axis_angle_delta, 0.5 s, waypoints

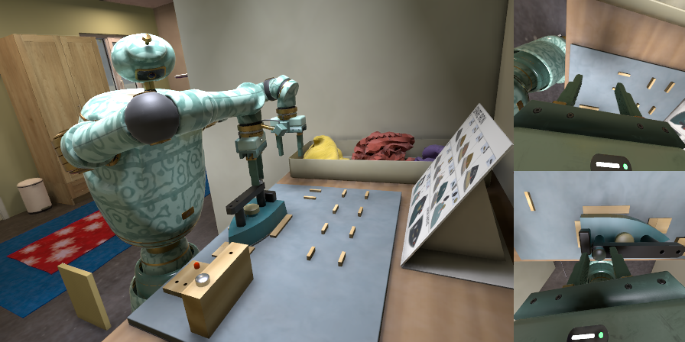R 436 9 951, 0 0 -100, 22 -98 0, 38. L 439 251 952, -1 0 -100, 100 -1 -1, 60. Base. Camera 824 -659 1226, -48 82 -31, 88 46 -13

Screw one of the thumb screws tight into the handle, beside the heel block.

right position: 0.0 -0.1 0.0; rotation: 0.00 0.00 1.00 64.6
left position: 0.0 0.0 0.0
base: 0.0 0.0 0.0
